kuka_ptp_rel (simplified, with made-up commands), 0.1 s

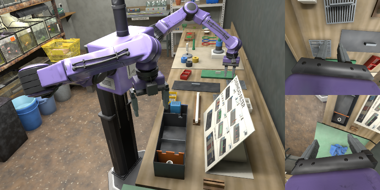R joints 155 70 46 119 74 121 -139, 400 -310 379, 0 0 -100, 64 76 0, 94. L joints 141 62 4 90 -45 -64 120, 459 515 127, 0 -1 -100, -98 -18 1, 34. Torso joints 835. Base. Camera 733 -772 791, -52 67 -53, 82 56 -10

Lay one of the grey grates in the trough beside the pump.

R: PTP_REL {A1 0.00, A2 0.06, A3 -0.02, A4 0.05, A5 -0.04, A6 -0.01, A7 0.01}
L: PTP_REL {A1 -5.88, A2 -0.75, A3 3.29, A4 -6.19, A5 3.07, A6 0.08, A7 -2.93}
